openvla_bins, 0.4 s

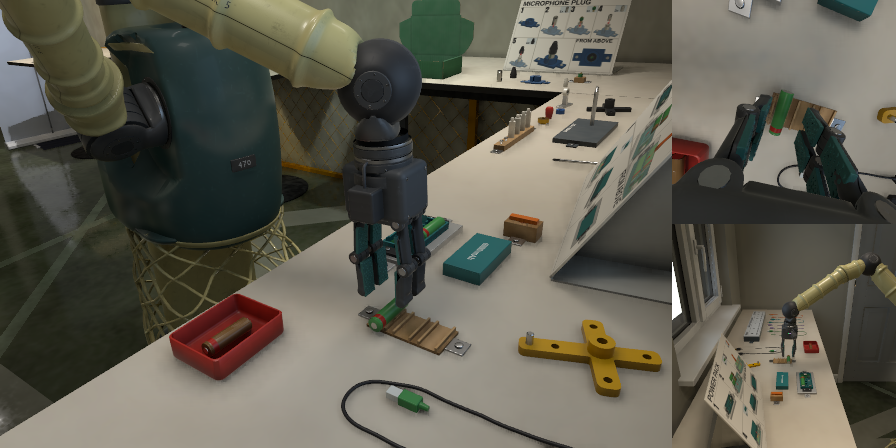R 66 66 624, 10 91 40, 79 18 -59, 40. Camera 388, -6 -90 -42

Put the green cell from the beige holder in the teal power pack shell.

126 146 137 128 130 129 68
